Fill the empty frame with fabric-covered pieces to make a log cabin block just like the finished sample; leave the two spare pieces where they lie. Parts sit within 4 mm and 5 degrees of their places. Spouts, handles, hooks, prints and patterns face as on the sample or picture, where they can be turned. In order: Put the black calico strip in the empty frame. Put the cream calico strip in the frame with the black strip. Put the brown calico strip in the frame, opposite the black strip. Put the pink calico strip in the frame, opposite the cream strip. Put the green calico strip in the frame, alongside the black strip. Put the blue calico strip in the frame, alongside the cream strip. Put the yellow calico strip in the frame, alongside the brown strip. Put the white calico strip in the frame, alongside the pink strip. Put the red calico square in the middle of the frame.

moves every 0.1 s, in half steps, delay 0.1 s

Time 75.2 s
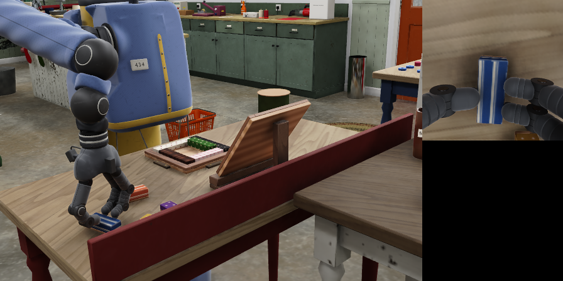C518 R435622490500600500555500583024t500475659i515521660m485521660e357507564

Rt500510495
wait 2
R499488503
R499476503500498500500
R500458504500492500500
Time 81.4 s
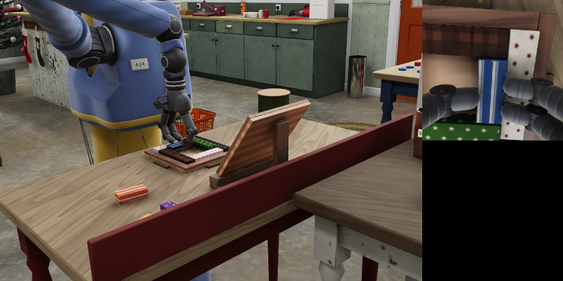C518 R469619611500600500434500576024t500474659i515521660m485521660e380486571

Rt500506497i500495498m500495498
Rt500501500i500499500m500499500
Rt500499500i500501500m500501500
Rt500497500i500503500m500503500
Rt500496500i500505500m500505500
Rt500494500i500508500m500508500
Rt500497500i500506500
hold
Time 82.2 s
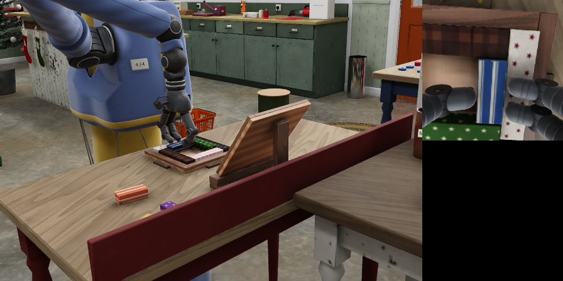C518 R469620611500600500434500576032t500471659i515525660m485525660e380486571

hold
hold
R499492503
R499482503
R499466498500502500500
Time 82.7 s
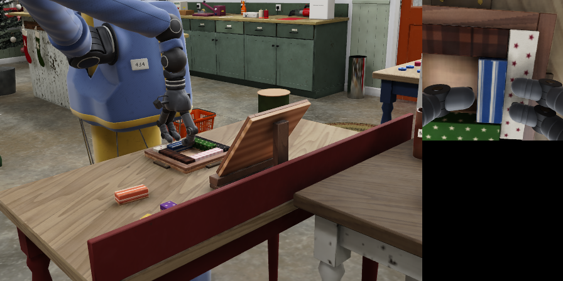C518 R469619611500600500434500576038t500469659i515529660m485529660e380486571

R499450487500510500500
R501448462500518500500
R499464428500524500500e458496504
R497484402500528500500e460508498
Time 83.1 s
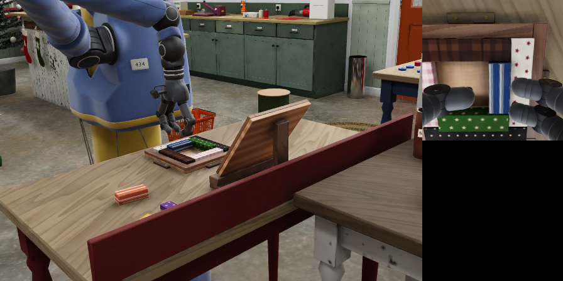C518 R469610607500600500440500580038t500469659i515529660m485529660e374482573

R497494390500530500500e464520494
R497498390498530501500e472522491
R497498393498528501500e479520492
R497498393498528501500e488520491
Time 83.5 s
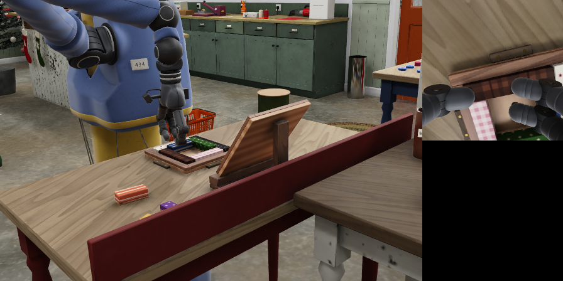C518 R468609580500600501461499592038t500469659i515529660m485529660e366485572

R496498391498530501500e492520491
R497498390497530499500e495518491
R497498390496530500500
R497498393496530500500
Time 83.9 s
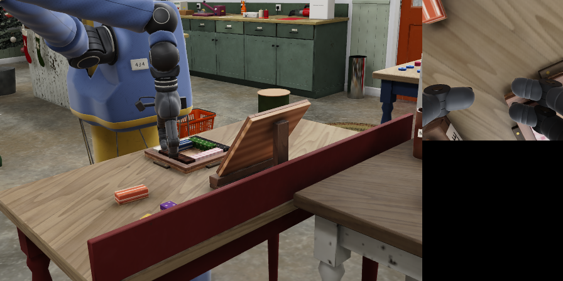C518 R467609556500600501482499598038t500469659i515529660m485529660e364488570

R497498393497530499500
R497498390497530499500e522516489
R497496390498528501500e532514490
R498496392498528501500e536518490
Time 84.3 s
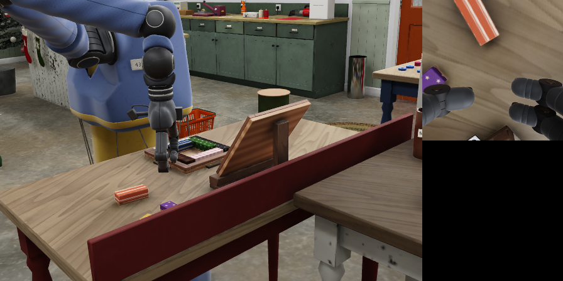C518 R467609532500600501505499600038t500469659i515529660m485529660e366492568

R498498392496530500500e539522488
R497498390496530500500e546524487
R497498393497530499500e555526486
R498498399497530499500
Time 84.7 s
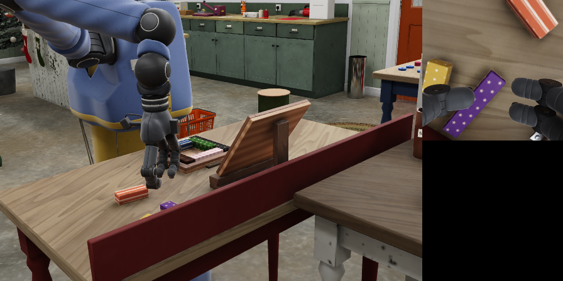C518 R466609507500600501527499596038t500469659i515529660m485529660e375495566

R500502414497528502500
R500506433497526502500
R502512457496520500500
R499512475497512499500
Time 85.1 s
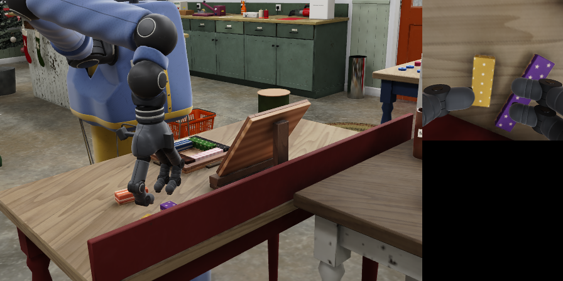C518 R465610489500600501546499589038t500469659i515529660m485529660e386501564

hold
R503498501
hold
R502496503
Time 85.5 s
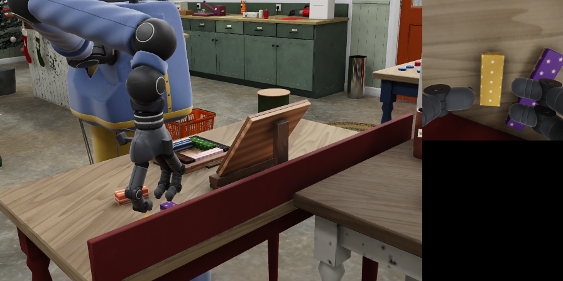C518 R465612487500600501549499587038t500469659i515529660m485529660e387503564

hold
hold
R499508503
R499524503498502501500
R500536504
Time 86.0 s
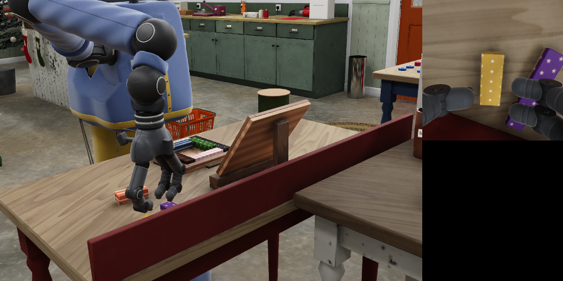C518 R466612487500600500549500587038t500469659i515529660m485529660e387503563

R502538503
R501530502
R499518503
R499508505
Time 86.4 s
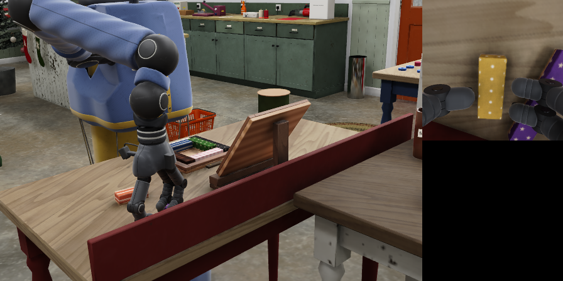C518 R466621487499600500549500587038t500469659i515529660m485529660e388508562

hold
hold
R501496502
Rt500505500i500497500m500497500
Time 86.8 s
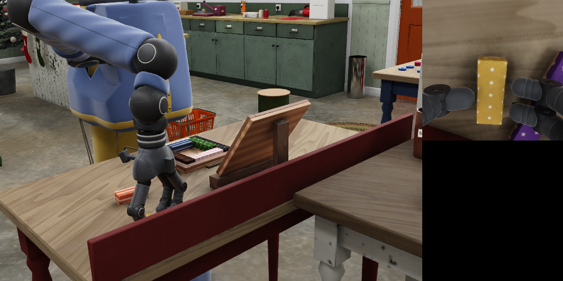C518 R466622487500600500549500587038t500469659i515529660m485529660e387509562

Rt500507500i500495500m500495500
Ri500495500m500495500
Ri500495500m500495500
Rt500502500i500495500m500495500
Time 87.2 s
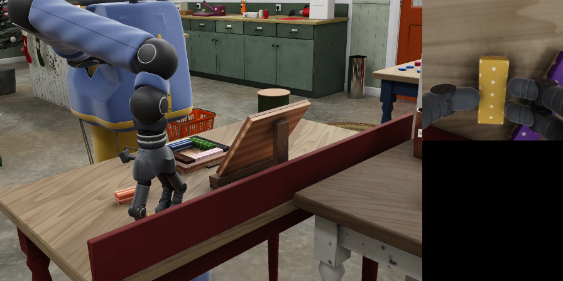C518 R466622487500600500549500587027t500475659i515524660m485525660e387509562

Ri500495500m500495500
Rt500499499i500499499m500499499
Rt500501497i500498498m500498498
Rm500499499
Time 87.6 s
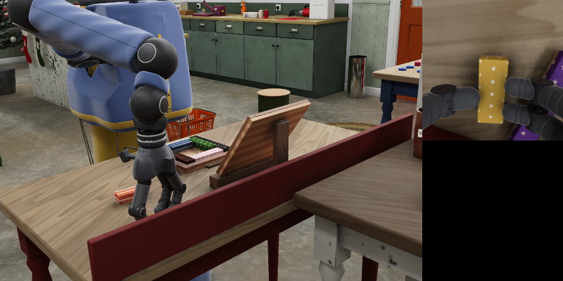C518 R466622487500600500549500587024t500475660i515522661m485522661e387508562

Rt500504498i500497499m500497499
Rt500505499
Ri500496499m500496499
Rt500506498
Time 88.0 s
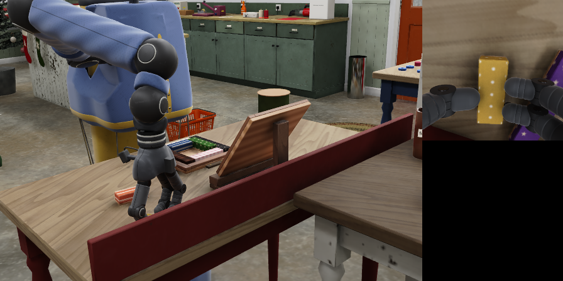C518 R466622487500600500549500587024t500475659i515521660m485522660e387509562

Rm500495498
Rt500507497i500495498m500494498
R499496503
R500490504
R500484504t500508496i500493498m500493497
R500468504
R501450506500504500500t500509495i500492497m500492497e510480508
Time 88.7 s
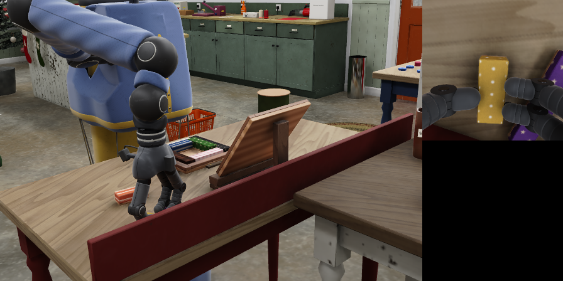C518 R466621487500600500549500587024t500475659i515521660m485521660e387508562

R504438526500506500500e497470511
R506436552500508500500e480468510
R505456579500508500500e465476507
R509480597500508500500
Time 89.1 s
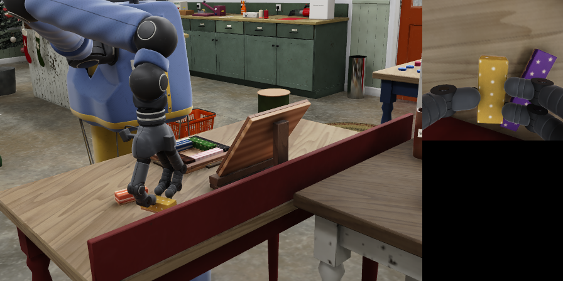C518 R466610492500600500553500585024t500475659i515521660m485521660e383501564

R511496605501508502500
R512498607503508501500
R511498608503508501500
R511498608502508499500e472498503
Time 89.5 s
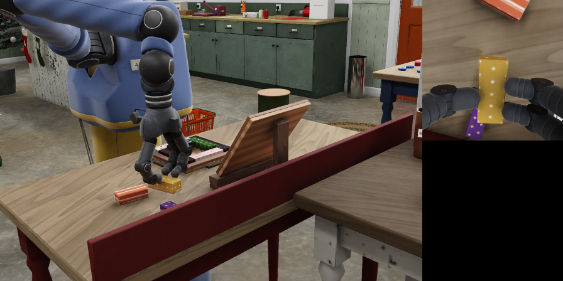C518 R468607511500600499557501582024t500475659i515521660m485521660e373498565

R511498608502508499500e479496503
R511498608503508501500
R511498608503508501500
R511498608503508501500
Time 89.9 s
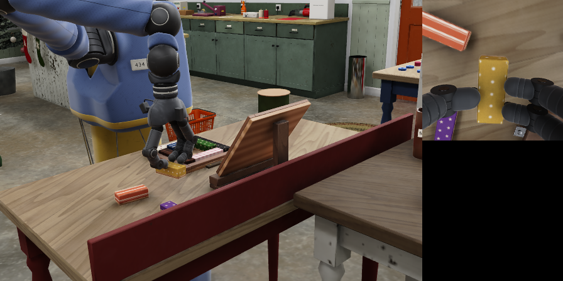C518 R470608537500600499563501578024t500475659i515521660m485521660e367496567

R511496608502508499500e499486505
R512496609502508499500e506464515
R512496609503508501500e512472512
R512498609503508501500e512488504
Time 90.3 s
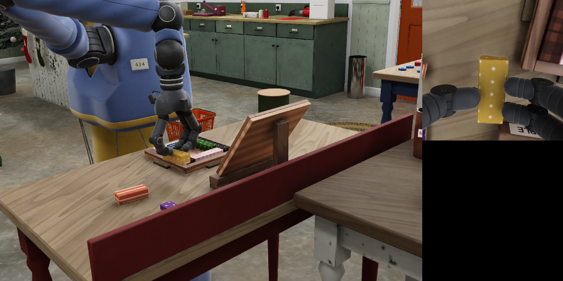C518 R471607556500600498567501574024t500475659i515521660m485521660e367492568

R512500607504508500500e512496500
R511500605504508500500
R510502594503508501500
R509504581502508499500
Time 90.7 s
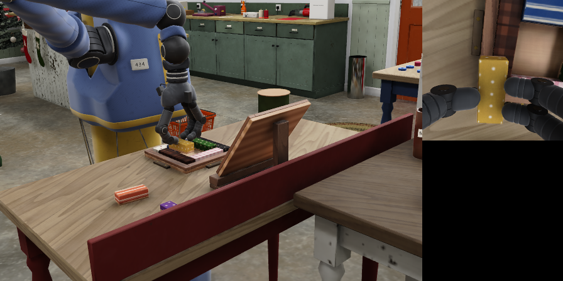C518 R474608582500600499572500569024t500475659i515521660m485521660e370489570

R507508559502506499500
R504510537503504501500
R502506520
hold
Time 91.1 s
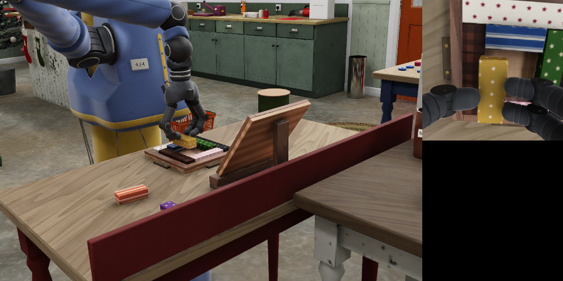C518 R475610595500600500575500566024t500475659i515521660m485521660e375490569

hold
hold
R502500503
R502506503e499502498
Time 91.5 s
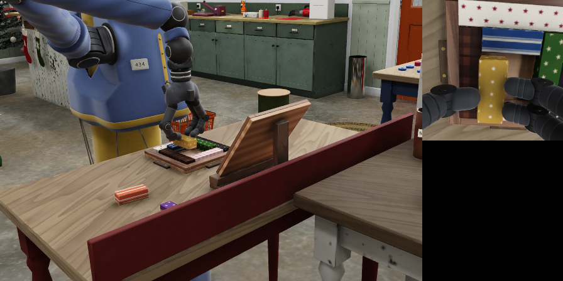C518 R475610596500600500575500566024t500475659i515521660m485521660e375490569

R502510503502502499500
R502508503
R499508503
R498508504
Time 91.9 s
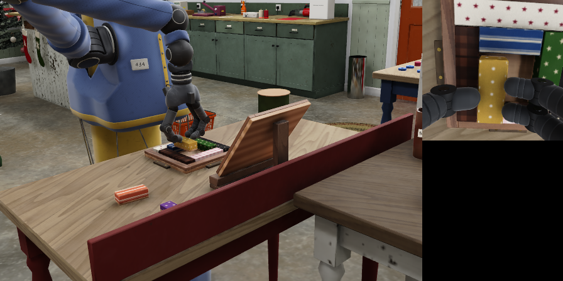C518 R475612596501600501576499565024t500475659i515521660m485521660e375491569

R497508507
R499508505
R499508503
R499508503
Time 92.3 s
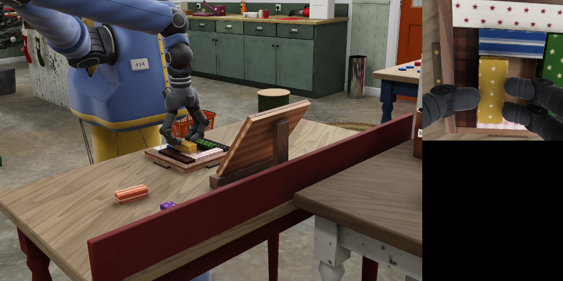C518 R475614596501600501576499565024t500475659i515521660m485521660e375492568

R498508501
R500508500t500510496m500491496
R499508498
R497508499
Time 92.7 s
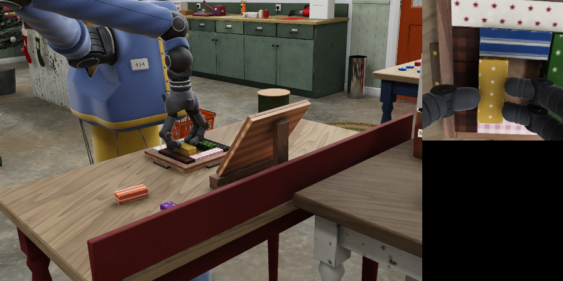C518 R474617596501600501576499565024t500475659i515521660m485521660e375494567

R498508501
R501506502
R501506502
hold
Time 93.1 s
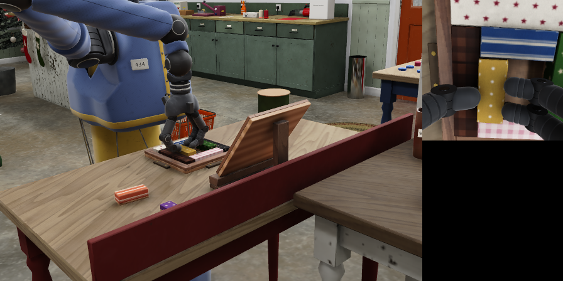C518 R474619596501600501576499565023t500475660i515521660m485521660e376495566

hold
R501498502
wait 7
Rt500508496i500494498m500493497
Rt500503498i500498499m500497499
